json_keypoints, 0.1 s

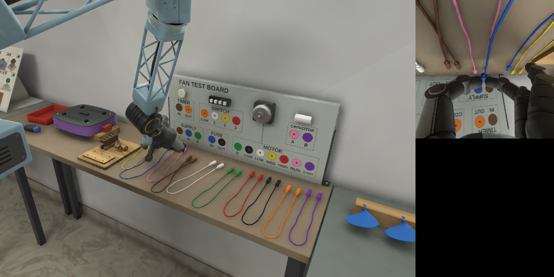R 716 -125 60, 69 8 -72, 2 99 12, 4, tips 0 -17 159, 30 94 177, 0 11 162, -30 94 176. Camera -171 -590 601, 84 29 -45, 34 -94 2
{"arm": {"points": [633.2, -134.8, 147.0, 715.4, -137.3, 58.8, 715.8, -113.3, 61.8], "thumb": [0.0, -17.0, 158.5], "index": [30.3, 94.3, 176.6], "middle": [0.0, 10.5, 162.2], "ring": [-30.3, 93.8, 176.4]}}

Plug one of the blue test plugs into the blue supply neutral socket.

{"arm": {"points": [580.2, -117.7, 141.2, 663.2, -123.4, 54.2, 664.6, -103.6, 56.5], "thumb": [0.0, -3.0, 150.0], "index": [30.3, 94.4, 176.5], "middle": [0.0, -13.5, 144.2], "ring": [-30.3, 94.3, 176.4]}}
